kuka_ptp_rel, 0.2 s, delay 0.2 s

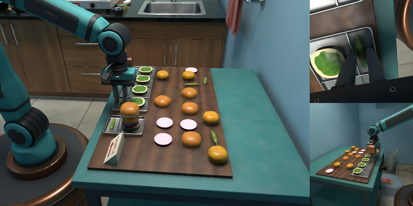R joints 7 -12 125 0 67 -98, 505 -53 34, 0 0 -100, -100 -2 0, 19. Base. Camera 712 -794 518, -10 83 -55, 99 11 -1

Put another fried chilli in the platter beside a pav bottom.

PTP_REL {A1 1.03, A2 2.11, A3 -4.27, A4 -0.01, A5 2.27, A6 -1.54}
